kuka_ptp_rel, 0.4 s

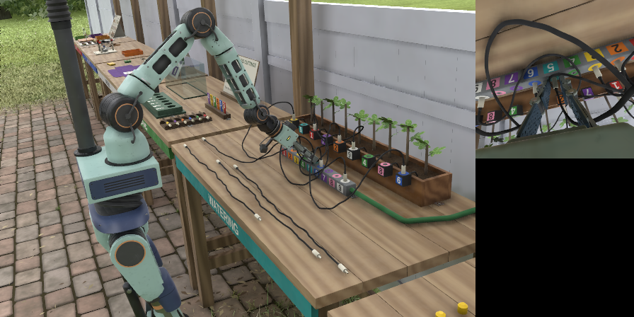R joints -10 47 -12 113 -13 -26 19, 667 0 927, 71 1 -70, 0 100 1, 24. Torso joints 441. Base. Camera -160 -1485 1595, 32 87 -36, 92 -38 -9

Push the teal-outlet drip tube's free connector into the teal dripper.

PTP_REL {A1 -0.57, A2 -4.74, A3 -0.16, A4 4.76, A5 0.20, A6 0.74, A7 -0.14}
GRIP(24.1)
